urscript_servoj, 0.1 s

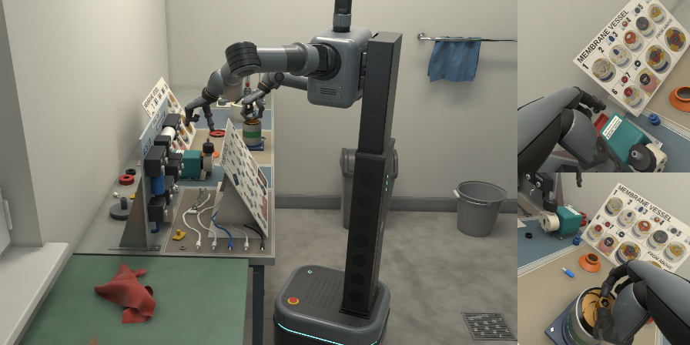R joints -4 37 -17 125 43 -68 3, 466 -176 125, -9 14 -99, 84 54 0, 6, tips 17 29 108, 25 59 109, 6 45 63, -14 43 56. L joints 80 83 -107 131 31 -50 94, 531 200 210, 1 -1 -100, -100 0 -1, 67, tips 17 10 123, 29 -102 125, 6 -44 75, -13 -40 66. Torso joints 752. Base. Camera -447 2035 949, 34 -85 -41, -93 -37 1
servoj([-0.0690, 0.6417, -0.2983, 2.1813, 0.7545, -1.1900, 0.0441]) # right
rq_move(239) # right
set_thumb([0.017, 0.029, 0.108]) # right
set_index([0.025, 0.059, 0.109]) # right
set_middle([0.006, 0.045, 0.063]) # right
set_ring([-0.014, 0.043, 0.056]) # right
servoj([1.3939, 1.4481, -1.8590, 2.2813, 0.5390, -0.8760, 1.6379]) # left
rq_move(77) # left
set_thumb([0.017, 0.010, 0.123]) # left
set_index([0.029, -0.102, 0.125]) # left
set_middle([0.006, -0.044, 0.075]) # left
set_ring([-0.013, -0.040, 0.066]) # left
set_torso([0.752])
set_base([0.000, 0.000, 0.0000])

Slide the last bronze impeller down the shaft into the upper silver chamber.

servoj([-0.0718, 0.6382, -0.3052, 2.1675, 0.7495, -1.1756, 0.0359]) # right
rq_move(255) # right
set_thumb([0.019, 0.037, 0.105]) # right
set_index([0.024, 0.050, 0.104]) # right
set_middle([0.006, 0.045, 0.064]) # right
set_ring([-0.013, 0.043, 0.056]) # right
set_index([0.029, -0.103, 0.125]) # left
set_middle([0.006, -0.044, 0.074]) # left
set_base([0.000, 0.000, -0.0001])
